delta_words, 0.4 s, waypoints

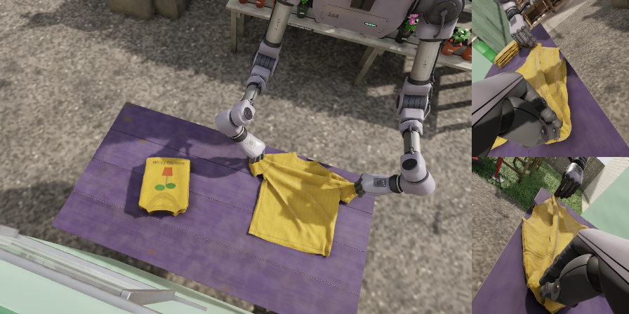R 96 1096 505, 9 99 -5, 87 -10 -49, 0, tips 14 39 125, 21 50 126, 5 51 126, -11 47 122, -28 48 109. L 499 1096 370, -10 99 2, 96 10 -25, 0, tips 14 -41 125, 21 -51 126, 5 -46 125, -11 -47 122, -28 -48 109. Base. Camera 1138, 1 91 41, 100 -1 0

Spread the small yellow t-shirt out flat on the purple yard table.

R right 1 down 3 away 2 tipaway 0t504529487i499482492m500491496r499501500l500500500 L right 1 down 3 away 1t504472487i499518492m500506496r499499500l500500500
